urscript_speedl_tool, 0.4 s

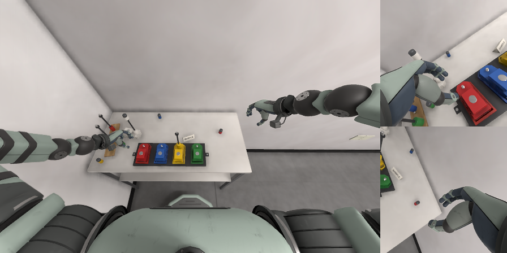R 270 425 326, 0 100 0, -42 0 91, 43, tips 13 11 104, 20 67 106, 6 67 105, -8 34 55. L -315 587 299, 37 93 0, -3 1 -100, 42, tips 13 -12 105, 20 -67 105, 5 -66 105, -9 -34 55. Base. Head 0 56. Camera 1556, 0 83 56, 100 0 0

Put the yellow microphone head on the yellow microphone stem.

speedl(in_tool([0.000, -0.001, 0.000, 0.00, 0.00, 0.00]), a=5) # right
rq_move(117) # right
set_thumb([0.000, 0.000, 0.000]) # right
set_index([0.000, 0.000, 0.000]) # right
set_middle([0.000, 0.000, 0.000]) # right
set_ring([0.000, 0.000, 0.000]) # right
speedl(in_tool([-0.154, 0.112, -0.001, 0.15, -0.28, -0.48]), a=5) # left
rq_move(148) # left
set_thumb([-0.001, -0.020, -0.003]) # left
set_index([0.000, 0.007, 0.000]) # left
set_middle([0.000, 0.008, 0.000]) # left
set_ring([0.002, 0.001, 0.001]) # left
set_base([0.000, 0.000, 0.000])
set_head([0.00, 0.00])
